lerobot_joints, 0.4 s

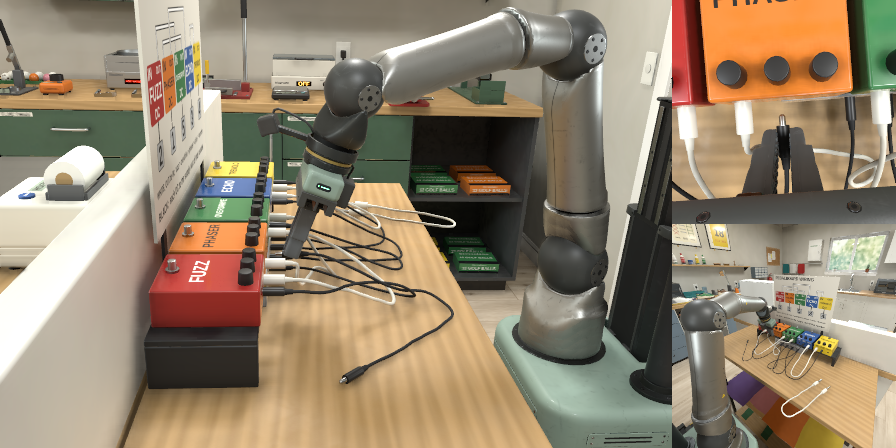R joints -31 9 -8 95 -8 58 26, 533 187 93, 34 0 -94, 0 -100 0, 9. Torso joints 335. Camera 536 941 409, -7 -93 -35, -100 7 3
{"j1.pos": -30.8, "j2.pos": 9.5, "j3.pos": -7.6, "j4.pos": 94.7, "j5.pos": -7.6, "j6.pos": 57.9, "j7.pos": 26.3, "grip.pos": 8, "t1.pos": 334.9}

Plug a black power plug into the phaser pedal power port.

{"j1.pos": -31.3, "j2.pos": 11.8, "j3.pos": -9.6, "j4.pos": 91.7, "j5.pos": -6.5, "j6.pos": 58.4, "j7.pos": 25.0, "grip.pos": 0, "t1.pos": 334.9}
